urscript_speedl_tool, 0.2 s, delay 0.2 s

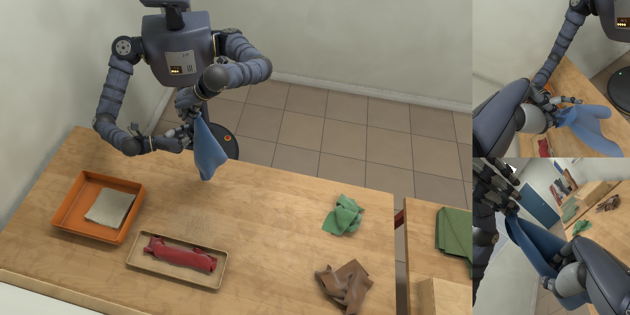R -187 893 692, 63 12 77, 78 1 -63, 5, tips 15 32 124, 15 61 126, 6 43 74, -10 40 66, -21 39 60. L -156 760 656, 0 100 0, 95 0 -30, 0, tips 12 -39 125, 21 -50 125, 5 -47 125, -12 -46 122, -28 -49 110. Base. Camera 1219, -1 85 53, 100 1 0

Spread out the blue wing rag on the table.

speedl(in_tool([-0.022, -0.002, 0.005, 0.07, -0.03, -0.03]), a=5) # right
rq_move(243) # right
set_thumb([0.000, 0.000, 0.000]) # right
set_index([0.000, 0.000, 0.000]) # right
set_middle([0.000, 0.000, 0.000]) # right
set_ring([0.000, 0.000, 0.000]) # right
set_little([0.000, 0.000, 0.000]) # right
speedl(in_tool([0.000, 0.000, 0.000, 0.00, 0.00, 0.00]), a=5) # left
rq_move(255) # left
set_thumb([0.000, 0.000, 0.000]) # left
set_index([0.000, 0.000, 0.000]) # left
set_middle([0.000, 0.000, 0.000]) # left
set_ring([0.000, 0.000, 0.000]) # left
set_little([0.000, 0.000, 0.000]) # left
set_base([0.000, 0.000, 0.00])
